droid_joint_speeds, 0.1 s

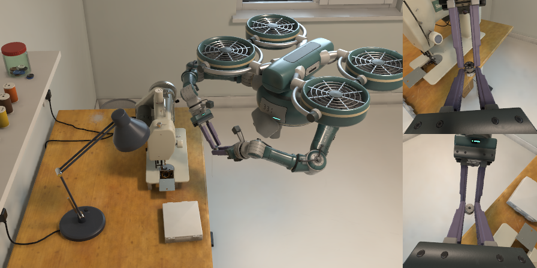R joints 87 60 -81 104 -60 66 -46, 350 -110 169, 5 67 -74, 100 -8 0, 19. L joints 58 20 -55 89 -84 63 -43, 352 -96 145, -7 -85 -52, -100 8 0, 23. Torso joints 446. Camera 1572 931 1396, -60 -54 -59, -68 74 0

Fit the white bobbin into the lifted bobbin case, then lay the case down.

[-0.03, 0.01, -0.01, 0.01, -0.01, -0.02, -0.02, 1.00, 0.00, 0.00, 0.00, 0.00, 0.00, 0.00, 0.00, 1.00, 0.000]
